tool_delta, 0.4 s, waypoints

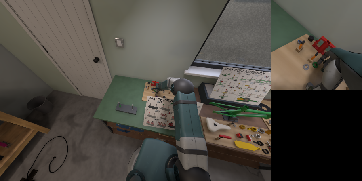R 224 822 619, -10 99 -7, 19 8 98, 41, tips 15 8 117, 15 85 118, 6 43 74. Base. Head 25 52. Camera 858, 0 79 62, 100 0 0

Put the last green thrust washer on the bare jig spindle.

R493532478489501502482t501512489i501487490m500500500 B500500500
